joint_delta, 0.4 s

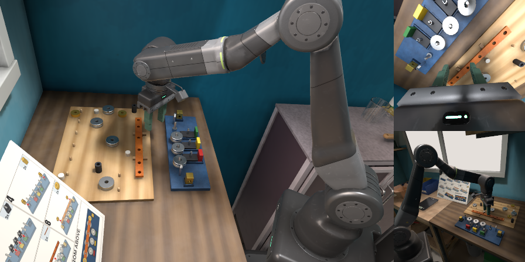R joints -1 42 73 0 65 13, 617 -60 952, 0 -1 -100, 22 98 -1, 49. Torso joints 443. Base. Camera 335 555 1509, 18 -75 -64, -92 -36 17

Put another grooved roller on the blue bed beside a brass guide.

R455599335503564567502 B500500500
